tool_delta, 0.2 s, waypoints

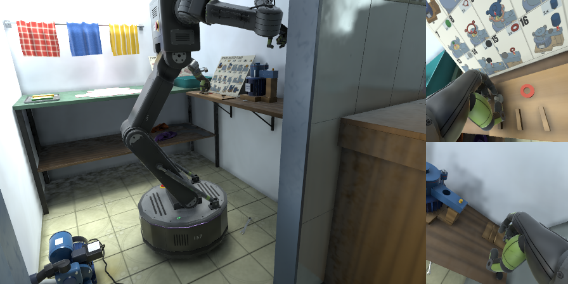R 311 -23 1330, 0 100 0, 87 0 50, 23, tips 17 21 106, 17 73 107, 6 44 74, -10 40 66, -21 39 60. L -64 255 1953, 0 100 1, -63 0 -78, 7, tips 17 -31 107, 18 -63 108, 6 -44 74, -10 -40 66, -21 -39 60. Base. Camera 1027, -1 32 95, 100 3 0

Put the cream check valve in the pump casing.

R500500500500500500501t500500500i500501500m500500500r500500500l500500500 L500500501500500500499t501500499i500499500m500500501r500500500l500500500
